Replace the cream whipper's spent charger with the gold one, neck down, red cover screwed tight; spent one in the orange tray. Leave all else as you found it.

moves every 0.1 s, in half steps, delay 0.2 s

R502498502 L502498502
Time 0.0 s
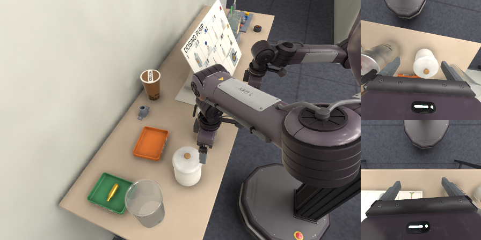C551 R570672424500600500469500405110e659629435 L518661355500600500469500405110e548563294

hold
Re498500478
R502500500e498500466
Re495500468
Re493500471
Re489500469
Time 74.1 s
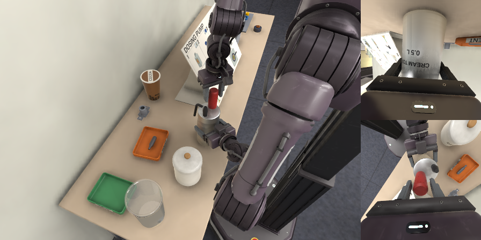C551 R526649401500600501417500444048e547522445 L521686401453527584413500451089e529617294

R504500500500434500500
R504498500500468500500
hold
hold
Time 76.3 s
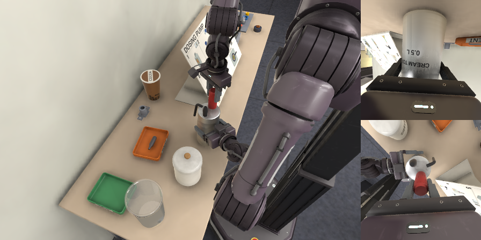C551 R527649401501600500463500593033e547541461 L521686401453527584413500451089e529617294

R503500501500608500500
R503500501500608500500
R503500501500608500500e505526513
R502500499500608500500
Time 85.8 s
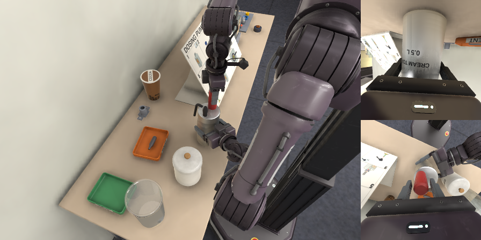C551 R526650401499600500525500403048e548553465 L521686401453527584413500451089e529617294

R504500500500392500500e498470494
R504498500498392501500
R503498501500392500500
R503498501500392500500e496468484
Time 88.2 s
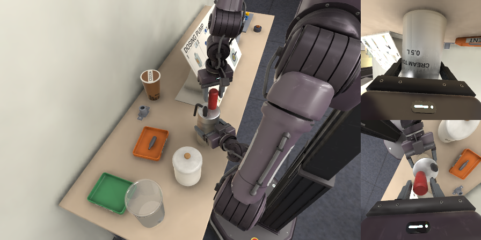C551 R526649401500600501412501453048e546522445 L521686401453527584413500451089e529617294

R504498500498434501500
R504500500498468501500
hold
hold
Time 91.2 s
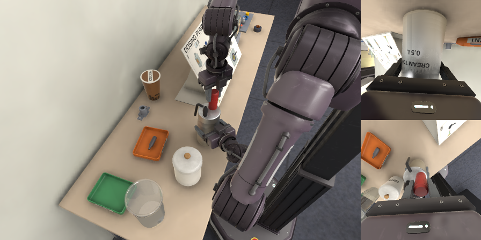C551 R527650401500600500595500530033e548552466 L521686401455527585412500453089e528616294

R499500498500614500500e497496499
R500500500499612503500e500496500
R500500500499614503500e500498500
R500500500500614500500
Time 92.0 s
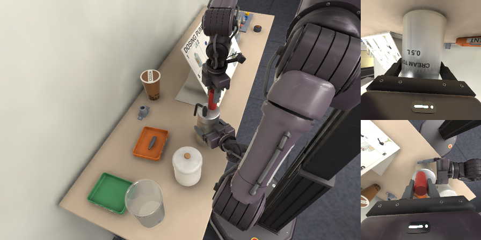C551 R527650401499600500532500405033e548554466 L521686401454527585412500453089e528616294

R503498501
hold
R503498501500504500520 L502498499500496500513
hold
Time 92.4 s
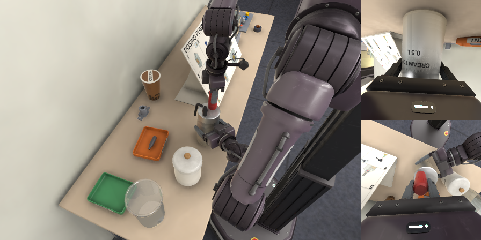C551 R526650401499600500504500400033e548554466 L521686401454527585412500453089e528617294

hold
hold
hold
hold
hold
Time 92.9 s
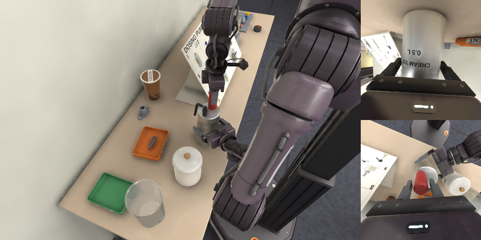C551 R526650401499600500503500400053e548554466 L521686401453527584413500451102e529617294

hold
R504476500501500502540 L507496491
R504450500501500502540e503462503 L515490479
R503424501500500500533e507422497 L523484465
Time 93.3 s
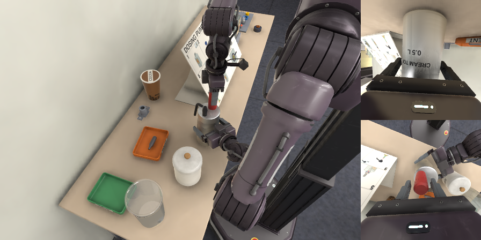C551 R526649401500600500502500400060e548554466 L521685401453527584413500451102e529617294

R504410499e514398492 L528478455
R504422499e517420493 L527466453
R504448500 L526450456
R503476503 L523434461
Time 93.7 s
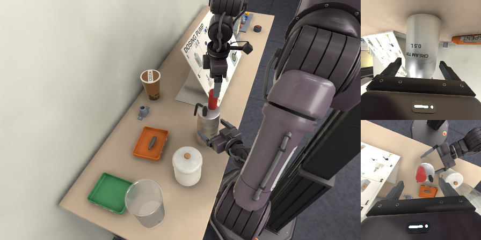C551 R526631401499600500503500400093e551535465 L526680391453527584413500451102e529613286

R501492504 L521422466
L522418468
L522422468
L518440474
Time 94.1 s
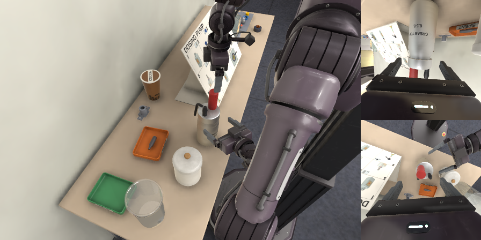C551 R526628401499600500502500400100e552533466 L531664382453528584413500451102e527603277

L513460484
L506480493
hold
hold
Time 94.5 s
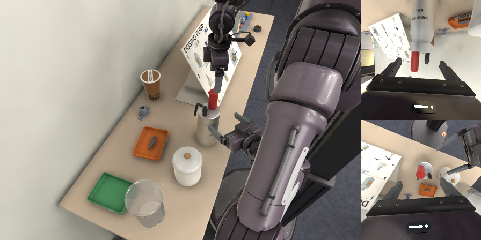C551 R527628401499600500503500400100e552533465 L533655378453528584413500451102e526597272

hold
hold
hold
L504500500
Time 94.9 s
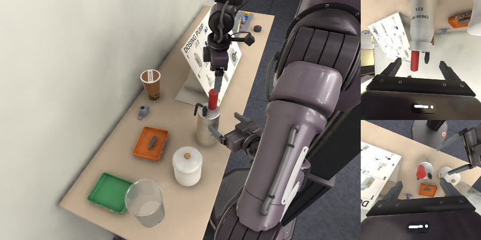C551 R526628401499600500502500400100e552533466 L533655378453527584413500451102e526598272

hold
hold
hold
hold
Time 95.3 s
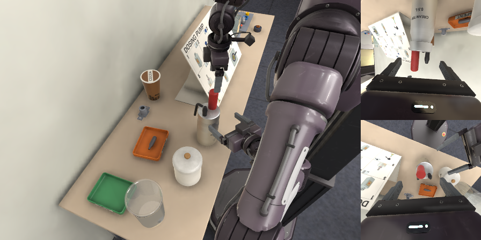C551 R527628401499600500502500400100e552533466 L533655378453527584413500451102e526598272

hold
hold
hold
hold
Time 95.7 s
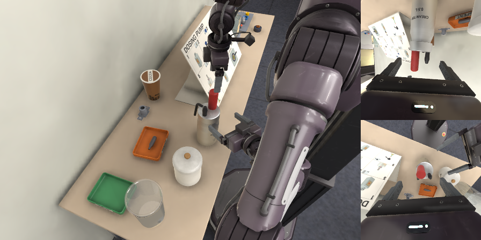C551 R527628401499600500502500400100e552533466 L533655378453527584413500451102e526598272

done
